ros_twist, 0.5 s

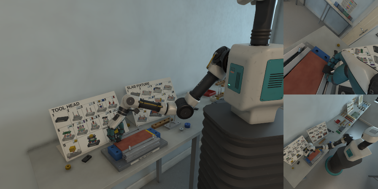R 577 -243 82, 1 1 -100, 85 53 1, 26, tips 15 25 125, 24 67 126, 6 67 126, -10 43 56, -22 41 51. Base. Camera 527 652 664, -11 -93 -35, -99 13 -4

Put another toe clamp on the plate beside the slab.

twist: {linear: {x: -0.001, y: -0.001, z: -0.002}, angular: {x: 0.00, y: 0.00, z: 0.00}}
gripper: {position: 0.037}
thumb: {thumb_x: 0.001, thumb_y: -0.008, thumb_z: 0.001}
index: {index_x: 0.001, index_y: 0.009, index_z: 0.000}
middle: {middle_x: 0.000, middle_y: 0.009, middle_z: -0.002}
ring: {ring_x: 0.001, ring_y: -0.006, ring_z: 0.012}
little: {little_x: -0.001, little_y: -0.004, little_z: 0.010}
cmd_vel: {linear: {x: 0.000, y: 0.000}, angular: {z: 0.000}}
